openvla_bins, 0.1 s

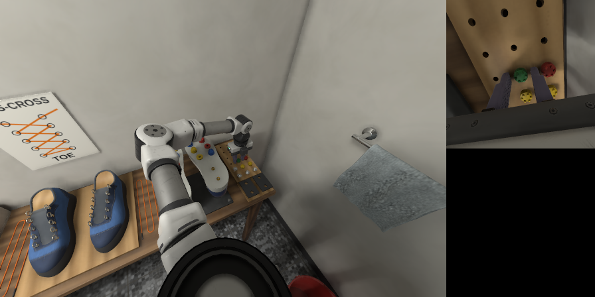R 79 56 817, 0 70 72, 91 -30 30, 33. Base. Camera 640, 0 -70 -72

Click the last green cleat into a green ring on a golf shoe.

128 128 128 128 128 128 0 128 128 128
